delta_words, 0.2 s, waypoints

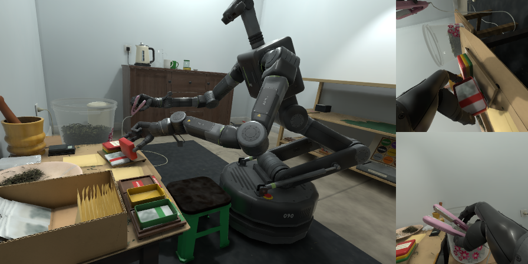R -327 218 1183, -36 42 -83, -79 -61 3, 36, tips 14 20 124, 24 72 126, 6 70 125, -10 41 61, -22 40 55. L -250 307 798, -66 46 -59, 67 1 -74, 89, tips 15 6 124, 23 -99 126, 6 -98 126, -10 -43 56, -22 -42 51. Base. Camera 379, 2 28 96, 100 -8 0

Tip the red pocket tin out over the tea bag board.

R right 0 tipaway 0 close 15t501505500i500498500m500498499r500500500l500500500 L right 1 down 5 away 3 tipnear 2 tipleft 3 close 15t501477502i499512502m500505500r500500500l500500500 B500500500
